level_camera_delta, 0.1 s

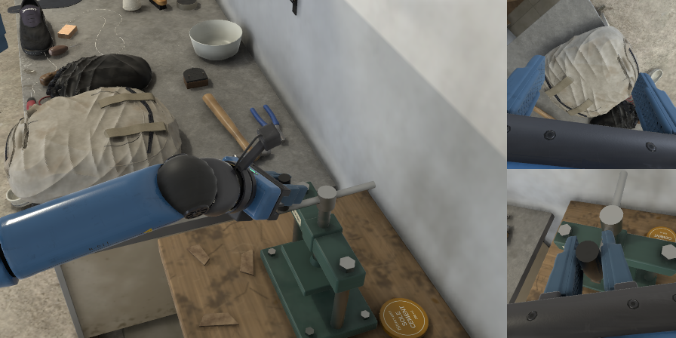R 58 611 645, 61 55 56, 68 0 -74, 24. L -480 511 918, 0 100 0, -90 0 44, 94. Camera 1689, 0 66 75, 100 0 0

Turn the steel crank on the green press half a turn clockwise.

R499501509500498500495 L501501501
